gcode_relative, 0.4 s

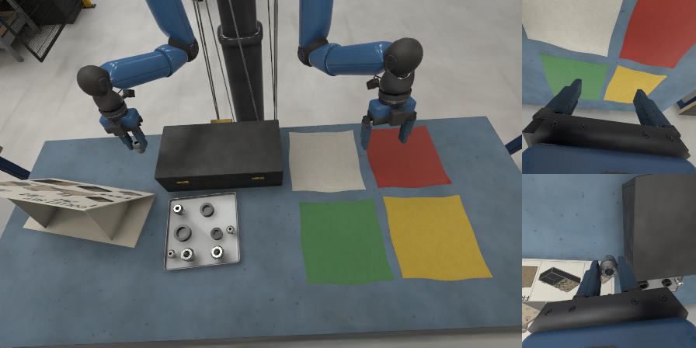R 332 -362 162, 17 0 -98, -1 100 0, 32. L 445 382 228, 32 11 -94, -2 99 11, 94. Base. Camera 806 29 788, -46 0 -89, 8 100 -4

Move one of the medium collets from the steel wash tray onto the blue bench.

T1 G91 G1 X-35.2 Y-28.2 Z-70.1 A-0.1 B8.5 C-0.4 S22.2
